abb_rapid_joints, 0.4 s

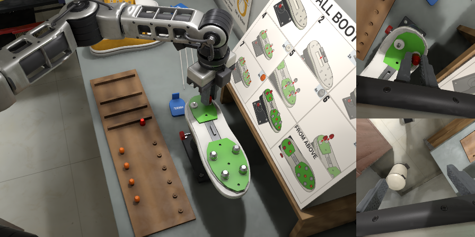R joints 127 34 -89 111 -53 99 -100, 321 -98 355, 0 0 -100, 0 100 0, 110. L joints 90 60 -82 72 -92 97 151, 498 432 180, 0 0 -100, 66 75 0, 16. Torso joints 357. Base. Camera 474 -176 873, -5 61 -79, 100 9 0
T_ROB_R: MoveAbsJ [127.2,34.3,-88.9,110.6,-53.1,98.9,-100.2], vmax, fine, tool0;
T_ROB_R: g_MoveTo 110.0;
T_ROB_L: MoveAbsJ [89.9,60.4,-82.3,72.4,-92.4,97.2,150.6], vmax, fine, tool0;
T_ROB_L: g_MoveTo 15.8;
Set_torso [357.3];
Set_base [0.0,0.0,0.0];

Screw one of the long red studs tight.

T_ROB_L: MoveAbsJ [89.3,60.3,-81.3,72.4,-92.7,97.6,96.8], vmax, fine, tool0;
T_ROB_L: g_MoveTo 9.0;
Set_base [-0.1,0.0,0.0];
